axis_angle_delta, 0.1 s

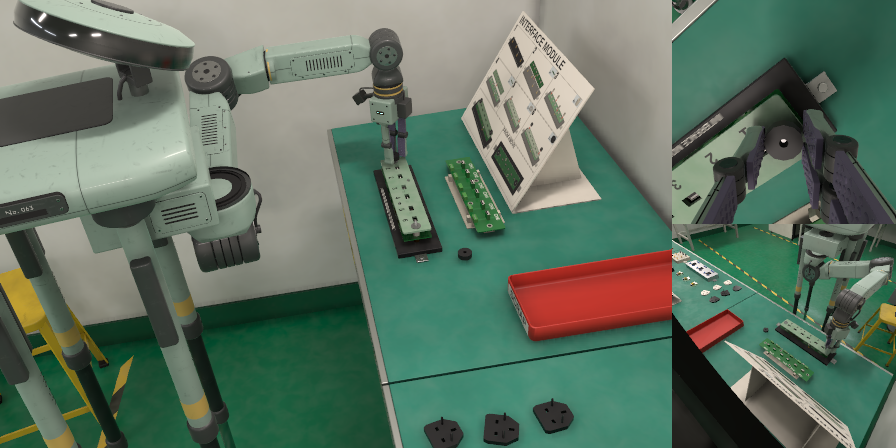R 627 297 74, 0 0 -100, 70 71 0, 28. Base. Camera 252 -1074 939, 13 79 -59, 96 -24 -11

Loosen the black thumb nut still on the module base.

position: 0.0 0.0 0.0; rotation: 0.04 0.03 1.00 6.5; gripper: 3.8
base: 0.0 0.0 0.0
